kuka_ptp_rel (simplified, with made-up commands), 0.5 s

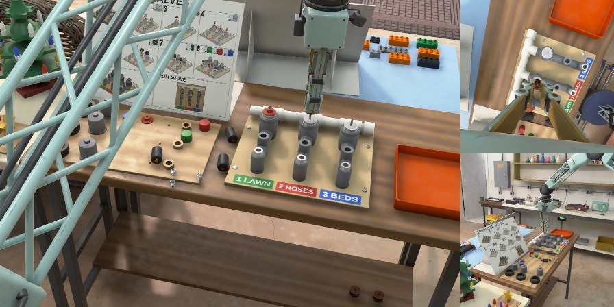R joints 41 55 75 0 50 65, 748 -622 931, 0 0 -100, -96 26 0, 14. Torso joints 177. Base. Camera -273 -190 1662, 75 -18 -63, -21 -98 3

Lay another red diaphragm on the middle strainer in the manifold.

PTP_REL {A1 -0.01, A2 1.10, A3 0.28, A4 -0.01, A5 -1.38, A6 0.02}
GRIP(12.1)
